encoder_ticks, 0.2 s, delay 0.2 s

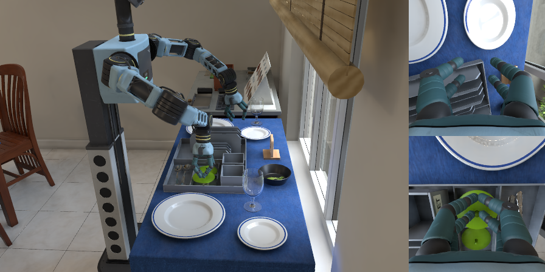R joints 74 39 -115 109 -118 76 80, 360 -185 829, -1 -24 -97, -100 0 1, 0, tips 19 -4 131, 19 8 131, -19 11 131, -19 -11 131. L joints 73 55 -95 104 -119 70 46, 496 250 906, 23 8 -97, 96 -19 21, 45, tips 19 30 131, 19 -31 131, -19 -30 131, -19 30 131. Torso joints 781. Base. Camera 523 -1453 1591, -11 90 -42, 99 10 -4
2890,2489,741,3290,709,2918,2961,0,19,-4,131,19,8,131,-19,11,131,-19,-11,131,2876,2669,964,3230,693,2843,2568,45,19,30,131,19,-31,131,-19,-30,131,-19,30,131,781,0,0,2048

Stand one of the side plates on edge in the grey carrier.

2890,2489,741,3290,708,2918,2961,0,19,-2,130,19,5,129,-19,4,129,-19,-4,129,2783,2635,962,2986,757,2694,2652,45,19,30,131,19,-31,131,-19,-30,131,-19,30,130,781,0,0,2048
